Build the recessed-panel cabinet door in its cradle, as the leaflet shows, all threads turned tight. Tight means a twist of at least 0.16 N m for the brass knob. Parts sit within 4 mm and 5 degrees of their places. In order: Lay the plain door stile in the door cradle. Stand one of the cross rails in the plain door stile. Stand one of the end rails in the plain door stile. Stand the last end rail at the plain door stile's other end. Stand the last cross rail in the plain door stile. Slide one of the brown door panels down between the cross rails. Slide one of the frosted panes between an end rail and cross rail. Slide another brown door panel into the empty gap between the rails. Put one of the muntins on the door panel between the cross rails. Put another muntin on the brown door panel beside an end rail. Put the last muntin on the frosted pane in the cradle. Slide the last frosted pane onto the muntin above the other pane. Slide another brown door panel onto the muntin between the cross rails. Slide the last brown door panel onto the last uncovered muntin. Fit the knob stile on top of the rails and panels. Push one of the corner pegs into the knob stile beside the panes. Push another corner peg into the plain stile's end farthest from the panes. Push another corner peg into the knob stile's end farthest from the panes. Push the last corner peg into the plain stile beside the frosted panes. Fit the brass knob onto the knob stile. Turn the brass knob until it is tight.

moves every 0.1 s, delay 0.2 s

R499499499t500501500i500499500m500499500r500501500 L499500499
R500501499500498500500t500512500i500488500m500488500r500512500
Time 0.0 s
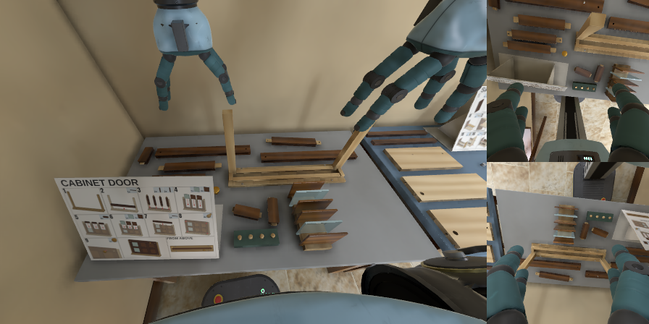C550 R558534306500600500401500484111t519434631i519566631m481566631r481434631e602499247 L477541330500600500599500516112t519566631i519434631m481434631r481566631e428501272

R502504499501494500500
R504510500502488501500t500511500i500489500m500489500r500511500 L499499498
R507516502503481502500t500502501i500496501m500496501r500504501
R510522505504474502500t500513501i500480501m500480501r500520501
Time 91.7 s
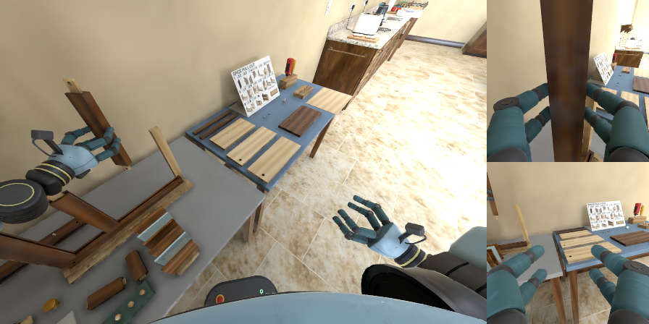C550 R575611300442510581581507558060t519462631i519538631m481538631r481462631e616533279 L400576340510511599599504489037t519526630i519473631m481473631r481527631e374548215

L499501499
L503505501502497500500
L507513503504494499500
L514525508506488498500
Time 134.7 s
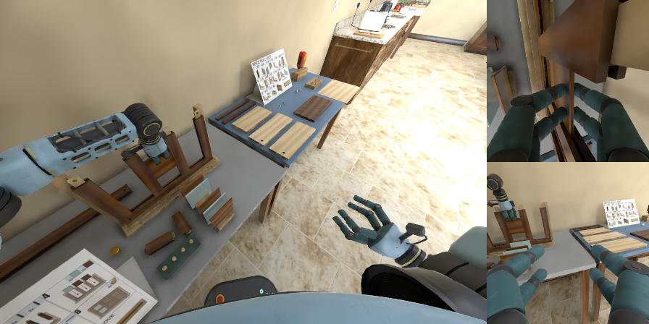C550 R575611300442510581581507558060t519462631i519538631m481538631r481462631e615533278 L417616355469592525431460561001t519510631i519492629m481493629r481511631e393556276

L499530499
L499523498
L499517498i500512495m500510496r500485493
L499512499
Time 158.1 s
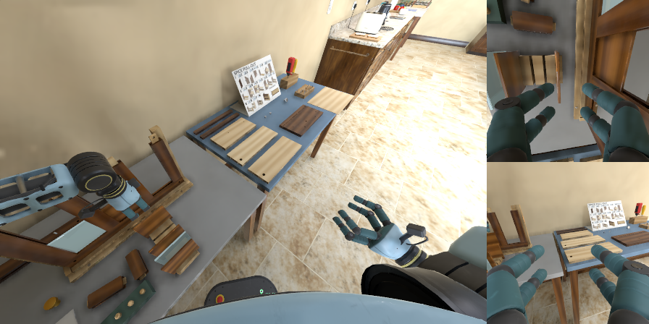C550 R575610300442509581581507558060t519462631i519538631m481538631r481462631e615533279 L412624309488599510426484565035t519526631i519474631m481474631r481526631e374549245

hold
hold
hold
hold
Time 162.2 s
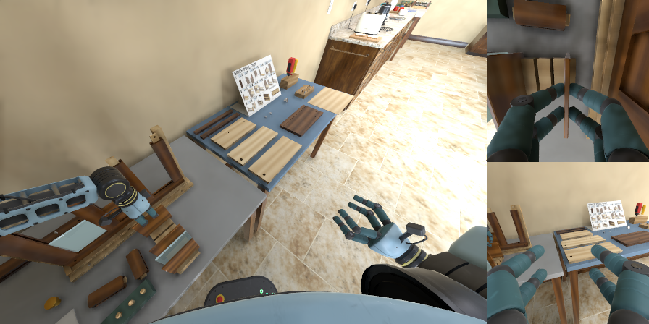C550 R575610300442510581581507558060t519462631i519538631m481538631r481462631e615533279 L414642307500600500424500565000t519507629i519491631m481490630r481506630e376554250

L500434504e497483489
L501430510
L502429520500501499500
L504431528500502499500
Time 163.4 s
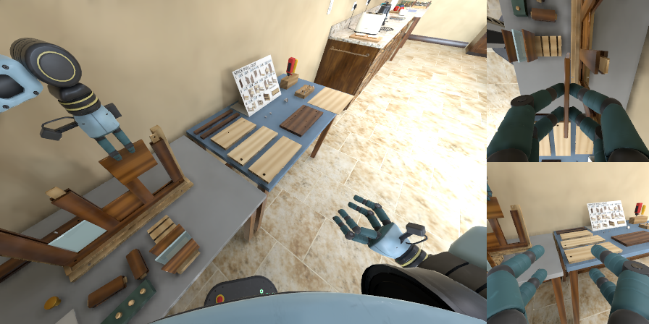C550 R575610300442510581581507558060t519462631i519538631m481538631r481462631e615533279 L416578331501600500425501566000t519507629i519491630m481490630r481506630e384533261

L493474516500499500500e518487515
L492489511
L493500506
L494506503500499501500
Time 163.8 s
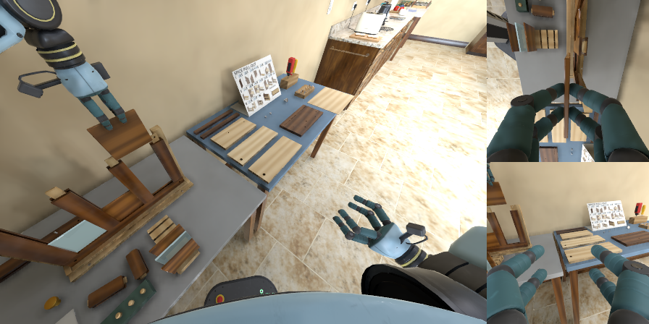C550 R575610300442510581581507558060t519462631i519538631m481538631r481462631e615533278 L415562340502600500424502565000t519507629i519491630m481490630r481506630e392527269

hold
hold
hold
hold
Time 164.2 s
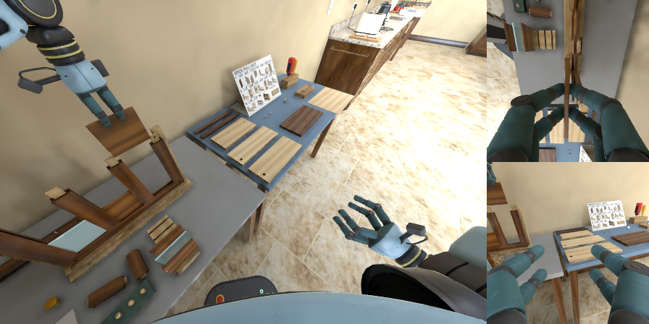C550 R575610300442510581581507558060t519462631i519538631m481538631r481462631e615533279 L413563342501600500424501565000t519507629i519491630m481490630r481506630e393527270

L500500499
L498500500
L496501502
L495501503t500478486i500537471
L495501503
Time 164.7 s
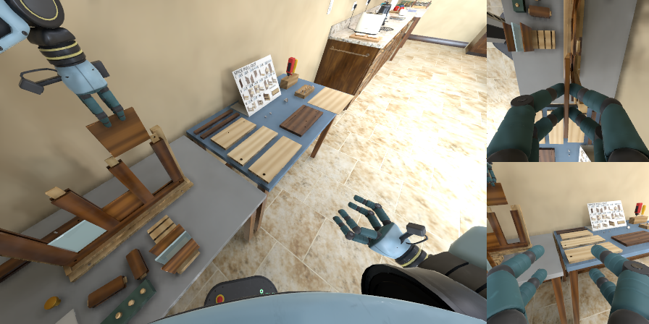C550 R575610300442510581581507558060t519462631i519538631m481538631r481462631e615533279 L413563342501600500424501565000t519507629i519491630m481490630r481506630e393527270

L495501503
L495500504499500499500
L494500504
L494501504
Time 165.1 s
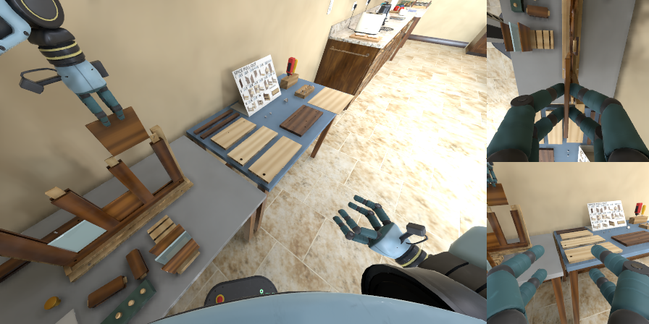C550 R575610300442510581581507558060t519462631i519538631m481538631r481462631e615533279 L411563344501600500424501565000t519507629i519491630m481490630r481506630e394527271

L495501504500499500500
L495501503
L496502502
L498504500
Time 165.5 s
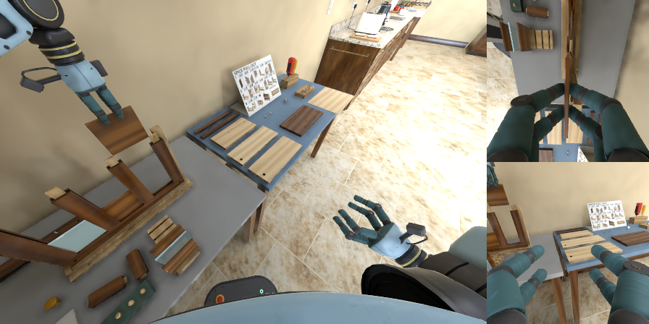C550 R575610300442510581581507558060t519462631i519538631m481538631r481462631e615533279 L409564346502600498423503564000t519507629i519491630m481490630r481506630e395528273

L499506499
L499507498
L499507498
L500507499
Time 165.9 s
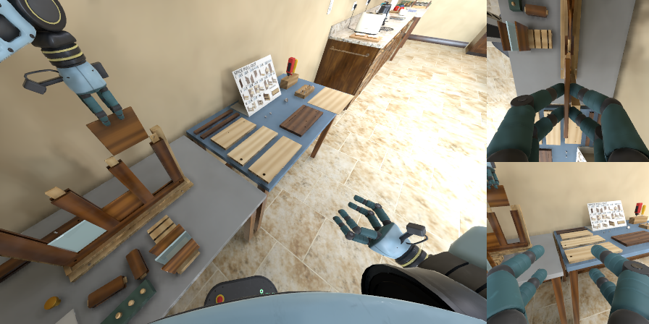C550 R575610300442510581581507558060t519462631i519538631m481538631r481462631e615533279 L409565346502600499423502564000t519507629i519491630m481490630r481506630e395528273

L500507499m500537472r500464473
L500507499
L500506498
L500506498
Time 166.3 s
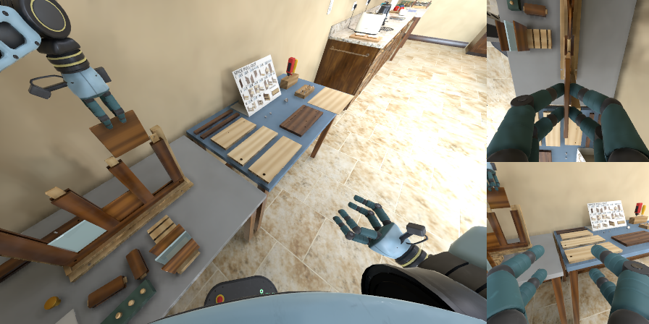C550 R575610300442510581581507558060t519462631i519538631m481538631r481462631e615533279 L409568346502600499423502564000t519507629i519491630m481490630r481506630e395530273

L500506498
L499507499
L499507499
L499507499
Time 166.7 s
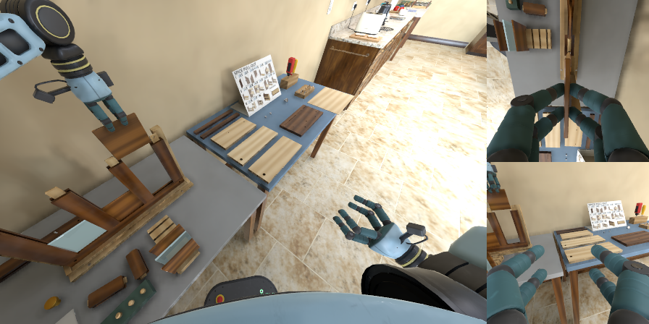C550 R575610300442510581581507558060t519462631i519538631m481538631r481462631e615533279 L409570346502600499423502564000t519507629i519491630m481491630r481506630e394531273

L500507498
L500506498
L500506498
L500505499
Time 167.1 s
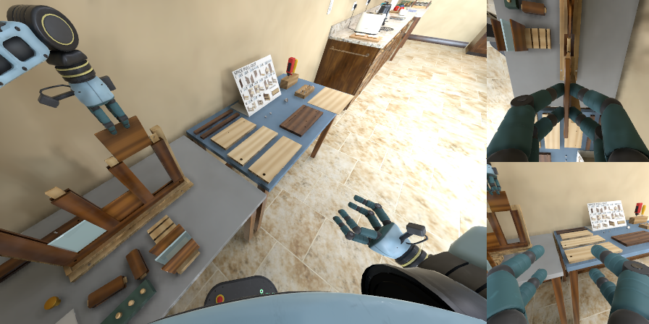C550 R575610300442510581581507558060t519462631i519538631m481538631r481462631e615533279 L409573346502600499423502564000t519507629i519491630m481491630r481506630e393532273

hold
hold
hold
hold
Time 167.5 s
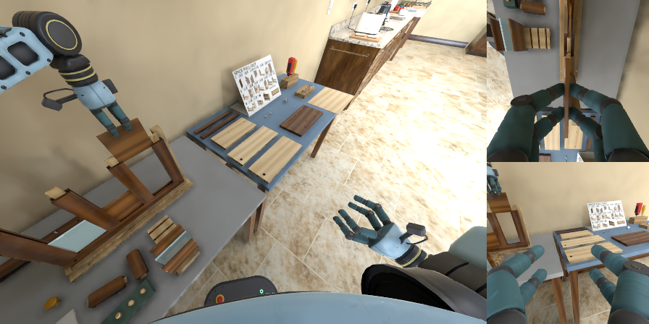C550 R575610300442510581581507558060t519462631i519538631m481538631r481462631e615533279 L409575346502600499423502564000t519507629i519491630m481491630r481506630e393533273

L500504498t500480489i500535475m500534476r500467477
L500509498t500484492i500530480m500530481r500472482e500499501
L499517499t500487493i500527483m500526484r500475485
L499524499t500489495i500524486m500523487r500478488
L500530499t500490495i500522487m500521488r500480489
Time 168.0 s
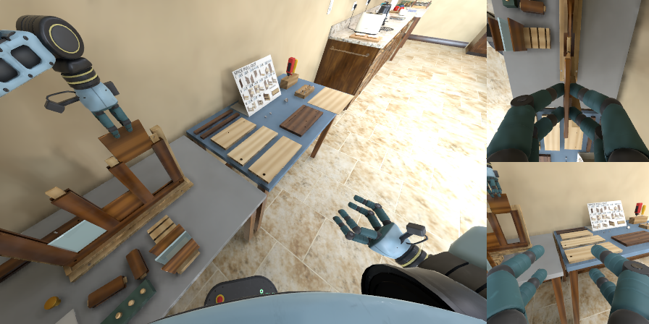C550 R575610300442510581581507558060t519462631i519538631m481538631r481462631e615533279 L409577346502600499423502564000t519507630i519491630m481490630r481506630e393533273

L500533498501500501500t500490496i500520489m500520490r500481491
L500534498504500504500t500491496i500519490m500519490r500482491
L500534497507500508500m500518491r500483492
L501534496511500512500t500492496i500518491m500517491
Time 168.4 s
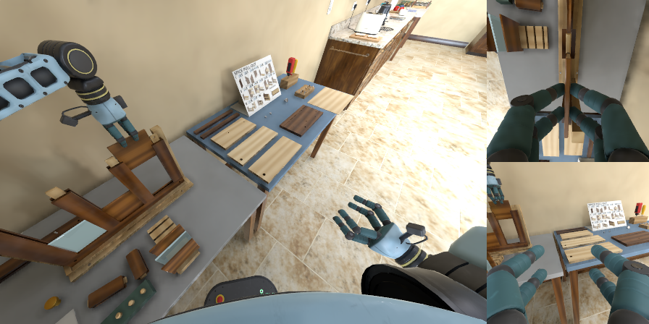C550 R575610300442510581581507558060t519462631i519538631m481538631r481462631e615533278 L409587346501600499423501564001t519508630i519491630m481490630r481507631e391536272

L502534496513500515500i500517491r500484492
L503534496514500516500t500492497m500516492e493504492
L503534497514500516500i500515492
L503535497513500513500i500515493m500515493
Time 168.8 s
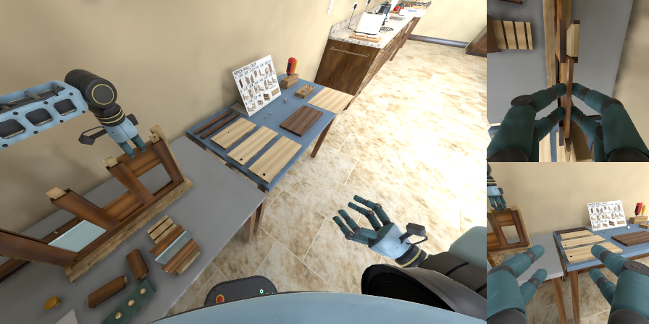C550 R575610300442510581581507558060t519462631i519538631m481538631r481462631e615533279 L409599346487598511424483563001t519509630i519492630m481491630r481508631e388539269

L502536497510501510500t500490496i500514494
L502538497507501506500i500513494m500514494
L501539498m500513494
L500540498
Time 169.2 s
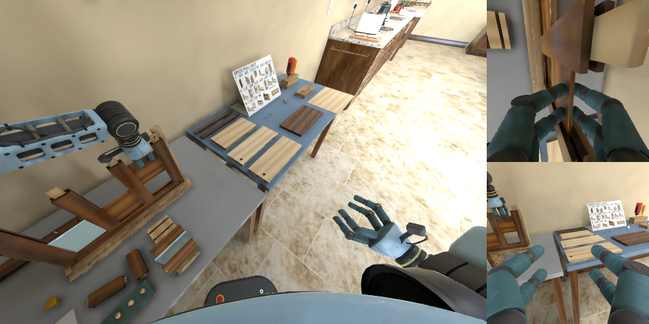C550 R575610300442510581581507558060t519462631i519538631m481538631r481462631e615533279 L409611346472593524428463559001t519510631i519492630m481491629r481509632e386541268

L499539499501500501500e506512509
L499536499
L499531499
L500523499
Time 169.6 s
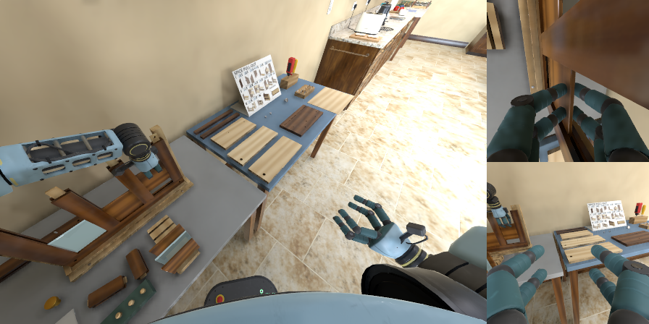C550 R575610300442510581581507558060t519462631i519538631m481538631r481462631e615533279 L409625346470592526429461559002t519510631i519492630m481491629r481509632e387546270

L499517499
L500512499
L499509499
L499506499
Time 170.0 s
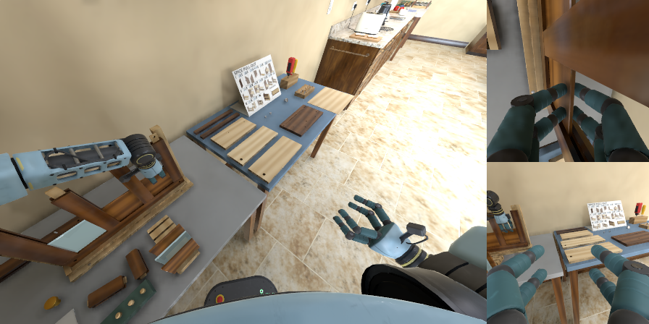C550 R575610300442510581581507558060t519462631i519538631m481538631r481462631e615533279 L409633346470592526429460559002t519510631i519492630m481492629r481509632e389549272

L499504499
Lt500489495i500512495m500511495r500481490
hold
hold
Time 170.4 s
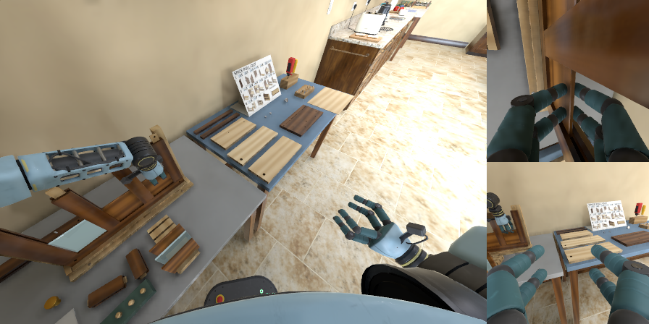C550 R575610300442509581581507558060t519462631i519538631m481538631r481462631e615533279 L409634346470592526429460558001t519510631i519492629m481492629r481509632e389551273

L499500500
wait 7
Lt500492496i500508497m500507497r500486493
Lt500498499i500502499m500502499r500496498
Lt500501500i500499500m500499500r500501500
Lt500503500i500497500m500497500r500503500
L500500499t500505499i500494500m500494500r500506499
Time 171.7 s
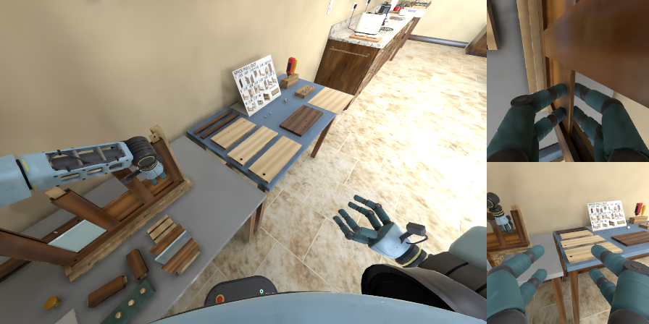C550 R575610300442509581581507558060t519462631i519538631m481538631r481462631e615533279 L409634346470592526429460559002t519511631i519492630m481491629r481510632e389551273

Lt500518499i500480501m500479501r500520498
Lt500527500i500469501m500469502r500529499
Lt500528500i500470501m500470501r500529499
hold
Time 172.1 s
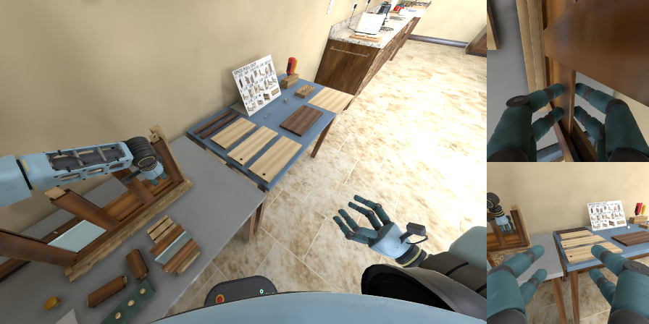C550 R575610300442510581581507558060t519462631i519538631m481538631r481462631e615533279 L409634346470592526430460559017t519518631i519485630m481484630r481517632e389551273

hold
hold
hold
L499499499
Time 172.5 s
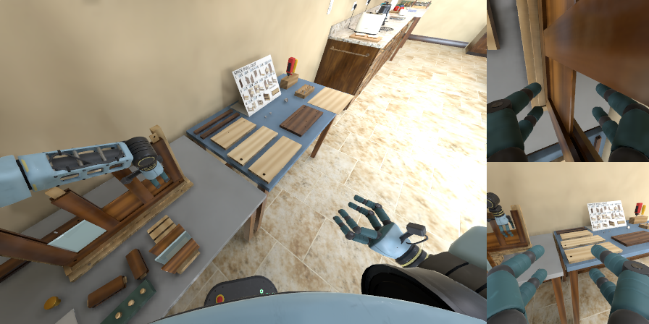C550 R575610300442510581581507558060t519462631i519538631m481538631r481462631e615533279 L409634346470592526430460559072t519545631i519456631m481456631r481544631e389550273

L499498499i500499500
L500495498
L503489496
L507483492
L514477486
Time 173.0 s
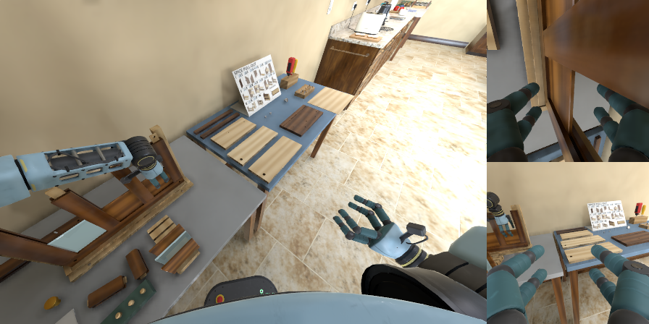C550 R575610300442510581581507558060t519462631i519538631m481538631r481462631e615533279 L409634346470592526430460559075t519546631i519455631m481454631r481546631e389550272

L522474480500499500500
L528477474500496500500
L530484471500492501500
L526494473501486501500
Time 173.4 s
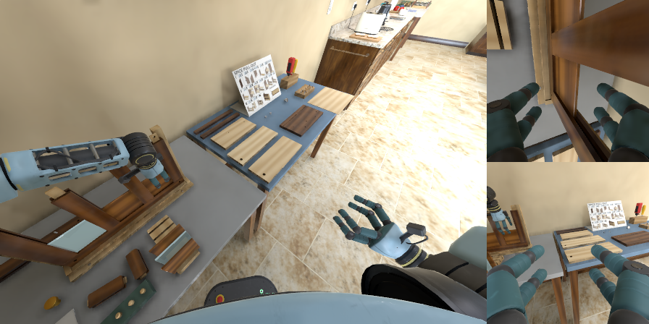C550 R575610300442509581581507558060t519462631i519538631m481538631r481462631e615533279 L415626341470592527429460558075t519546631i519455631m481454631r481546631e388547270

L520502477501480502500
L511511482502474501500e513504515
L504516486502469501500
L498519486502466500500
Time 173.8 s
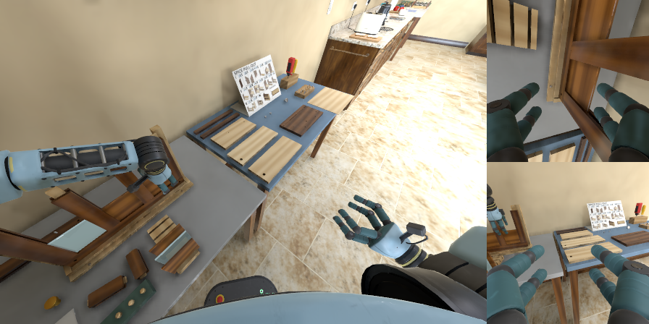C550 R575610300442510581581507558060t519462631i519538631m481538631r481462631e615533279 L423624333464591522421458544075t519546631i519455631m481454631r481546631e389546272

L495518486502465499500
L491517484502465498500
L486515484503465497500
L481513483503465497500
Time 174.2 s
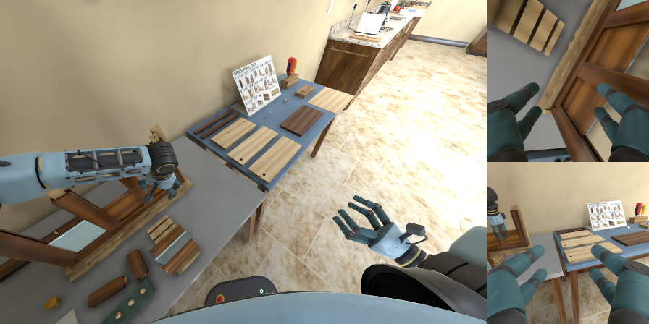C550 R575611300442510581581507558060t519462631i519538631m481538631r481462631e615533278 L423630328458590509410457509075t519546631i519455631m481454631r481546631e393550276

L477511483503466496500e490505490
L475509485503469497500e489503488
L476507487503474497500
L480504490502481498500
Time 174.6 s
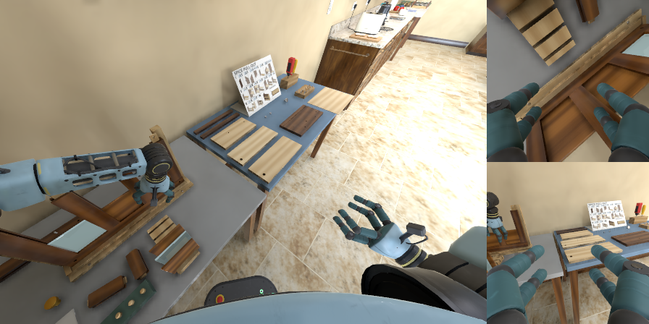C550 R575610300442510581581507558060t519462631i519538631m481538631r481462631e615533279 L416635322461592495413461471075t519546631i519455631m481454631r481546631e391553274

L485502493502487499500
L491501496501493500500
hold
L498500499500499500500
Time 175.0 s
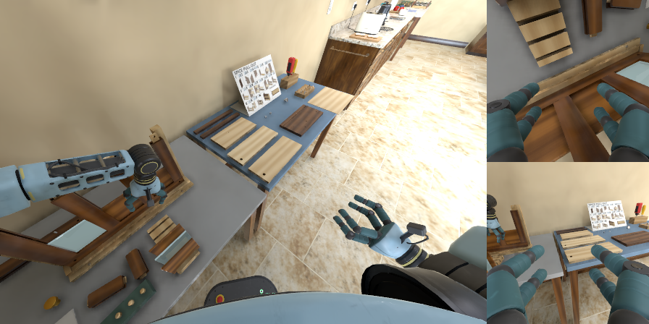C550 R575610300442510581581507558060t519462631i519538631m481538631r481462631e615533279 L410636319464593489420464451075t519546631i519455631m481454631r481546631e387554270

hold
L500499499
hold
B498496500
B493484500
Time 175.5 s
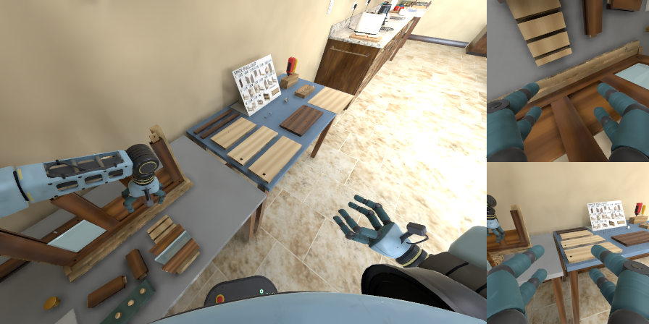C550 R575610300442510581581507558060t519462631i519538631m481538631r481462631e615533279 L410636319465593489421464450075t519546631i519455631m481454631r481546631e387554269

B486470501
B481458501
B478452500
B478452500
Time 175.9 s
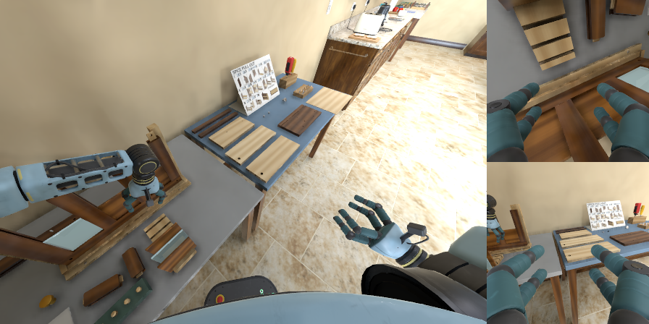C550 R576609299442510581581506558060t519462631i519538631m481538631r481462631e618533278 L411637318465593488421464450075t519546631i519455631m481454631r481546631e390554269

B481458501
B486470501
B493485500
hold
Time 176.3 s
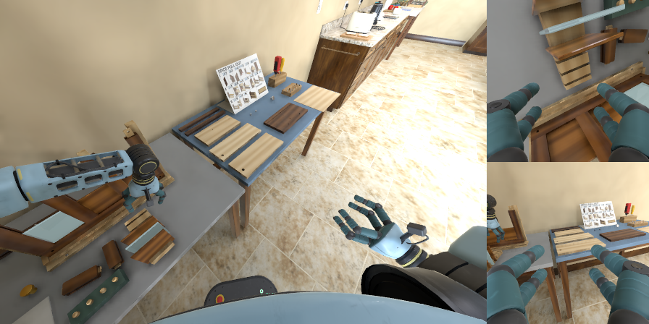C550 R574610300442509581581507558060t519462631i519538631m481538631r481462631e613533280 L409636319464593489422463450075t519546631i519455631m481454631r481546631e385554270

hold
hold
hold
hold
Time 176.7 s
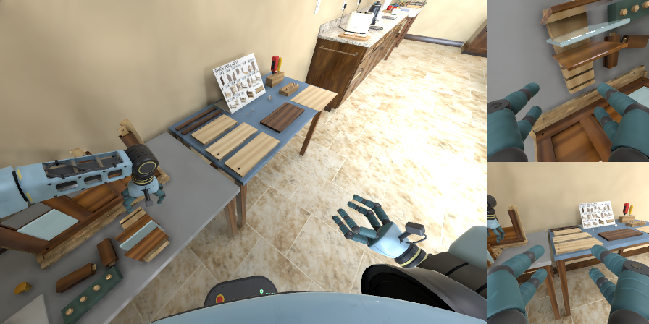C550 R574610300442510581581507558060t519462631i519538631m481538631r481462631e615532279 L409637319465593488421464450075t519546631i519455631m481454631r481546631e387554269

hold
hold
hold
hold
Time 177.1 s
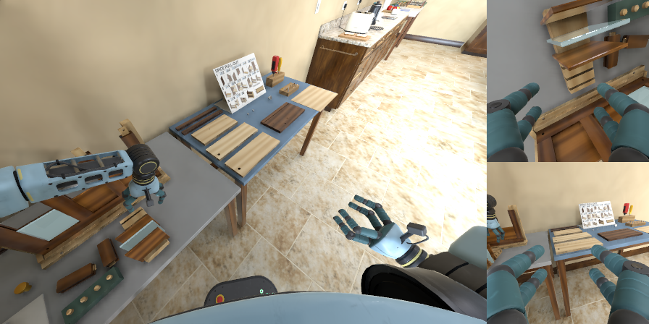C550 R575610300442509581581507558060t519462631i519538631m481538631r481462631e615533279 L410636319464593489421464450075t519546631i519455631m481454631r481546631e386554270

hold
hold
L496502498501497500500
L491505498501493500500
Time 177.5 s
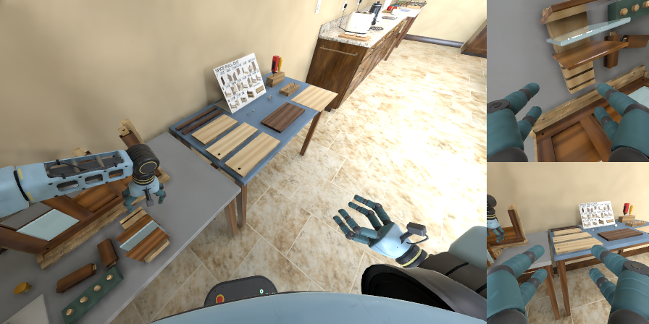C550 R575610300442510581581507558060t519462631i519538631m481538631r481462631e615533279 L410636319465593489421464450075t519546631i519455631m481454631r481546631e387554269

L482510497502486501500
L475514495503480501500
L467518491503473501500
L462521487504468500500
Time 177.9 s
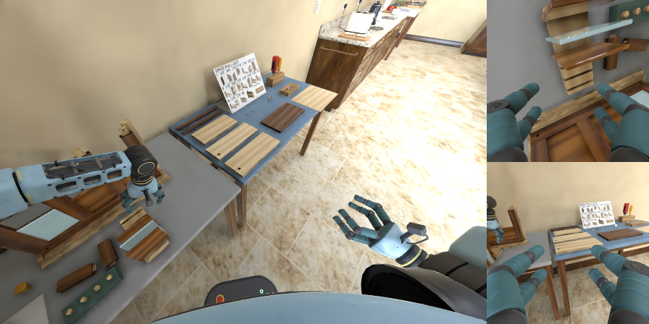C550 R575610300442510581581507558060t519462631i519538631m481538631r481462631e615533279 L407638318465593487425464444075t519546631i519455631m481454631r481546631e386555269

L459520483504465500500
L458517479504464500500
L458513473503464500500
L458510468503464499500e485500472
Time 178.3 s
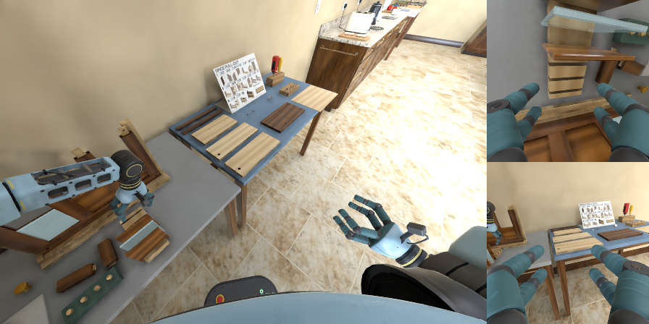C550 R575610300442510581581507558060t519462631i519538631m481538631r481462631e615533279 L396644315471593479449466421075t519546631i519455631m481454631r481546631e383558264

L458509462503463499500e484498466
L458507457504464500500e484496462
L458506453505464500500
L458506449506466500500
